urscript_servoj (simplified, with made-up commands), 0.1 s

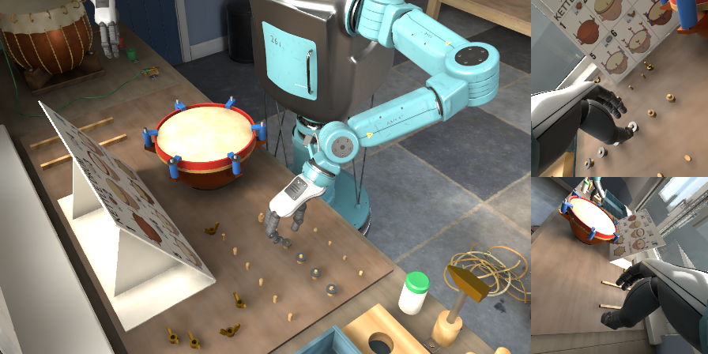R joints 68 71 -34 107 99 -79 -21, 499 -330 212, 0 0 -100, 62 79 0, 60, tips 15 9 124, 21 84 125, 4 84 125. L joints 114 72 -118 106 65 -38 36, 560 367 61, 1 0 -100, -98 18 -1, 28, tips 15 -25 125, 24 -68 125, 7 -68 126. Torso joints 190. Base. Camera 1046 800 790, -52 -53 -67, -71 71 -1
right: servoj([1.1920, 1.2467, -0.5935, 1.8692, 1.7301, -1.3871, -0.3606])
right: rq_move(96)
right: set_thumb([0.015, 0.009, 0.124])
right: set_index([0.021, 0.084, 0.125])
right: set_middle([0.004, 0.084, 0.125])
left: servoj([1.9841, 1.2604, -2.0676, 1.8414, 1.1424, -0.6590, 0.6333])
left: rq_move(179)
left: set_thumb([0.015, -0.025, 0.125])
left: set_index([0.024, -0.068, 0.125])
left: set_middle([0.007, -0.068, 0.126])
set_torso([0.190])
set_base([0.000, 0.000, 0.0000])

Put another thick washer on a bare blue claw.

right: servoj([1.2011, 1.2462, -0.5904, 1.8698, 1.7329, -1.3950, -0.3567])
right: set_index([0.021, 0.083, 0.125])
right: set_middle([0.004, 0.085, 0.125])
left: servoj([2.0320, 1.2460, -2.1509, 1.8371, 1.1244, -0.6192, 0.6651])
left: rq_move(178)
set_torso([0.187])
